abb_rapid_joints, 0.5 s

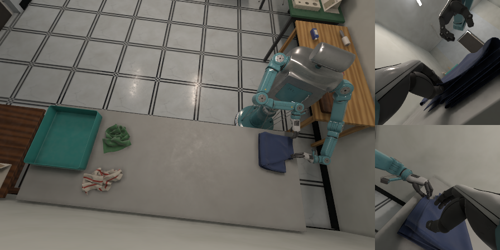R joints 73 4 -96 113 14 -85 97, 392 128 938, 17 25 -95, 93 28 24, 46, tips 15 16 124, 21 77 125, 4 77 125. L joints 35 32 -27 50 136 -73 -109, 524 217 850, 27 -72 -63, -23 59 -77, 0, tips 16 -43 123, 21 -56 126, 4 -55 125. Torso joints 323. Base. Camera 1213 -471 2195, -37 -12 -92, -44 89 6
T_ROB_R: MoveAbsJ [72.8,4.2,-96.2,113.1,14.1,-85.0,96.7], vmax, fine, tool0;
T_ROB_R: g_MoveTo 45.9;
T_ROB_R: Set_thumb [14.8,16.5,124.2];
T_ROB_R: Set_index [21.5,77.5,125.2];
T_ROB_R: Set_middle [4.0,77.3,125.3];
T_ROB_L: MoveAbsJ [34.6,32.5,-27.3,49.6,136.1,-72.6,-109.1], vmax, fine, tool0;
T_ROB_L: g_MoveTo 0.0;
T_ROB_L: Set_thumb [15.5,-42.7,122.9];
T_ROB_L: Set_index [20.8,-55.8,125.8];
T_ROB_L: Set_middle [4.3,-54.8,125.0];
Set_torso [323.4];
Set_base [0.0,0.0,0.0];

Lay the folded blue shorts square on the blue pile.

T_ROB_R: g_MoveTo 46.2;
T_ROB_R: Set_thumb [14.9,16.2,124.2];
T_ROB_R: Set_index [21.4,77.6,125.2];
T_ROB_R: Set_middle [4.1,77.4,125.2];
T_ROB_L: MoveAbsJ [33.5,37.7,-30.4,61.6,130.6,-63.8,-99.9], vmax, fine, tool0;
T_ROB_L: g_MoveTo 8.6;
T_ROB_L: Set_thumb [15.5,-33.9,124.9];
T_ROB_L: Set_index [21.1,-59.1,125.4];
T_ROB_L: Set_middle [4.3,-59.3,125.3];
